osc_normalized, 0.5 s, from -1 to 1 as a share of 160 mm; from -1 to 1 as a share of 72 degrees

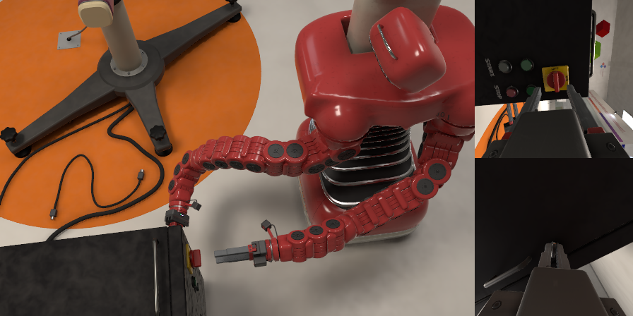R 304 -730 319, 98 -17 -2, 9 58 -81, 9. L 401 -570 506, 1 -100 0, 0 0 100, 50. Camera 836 -503 1867, -49 1 -87, 11 99 -5

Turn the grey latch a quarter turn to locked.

[0.001, 0.000, 0.003, 0.533, -0.094, -0.002, 1.00, 0.000, 0.000, 0.000, 0.000, 0.000, 0.000, -0.25]
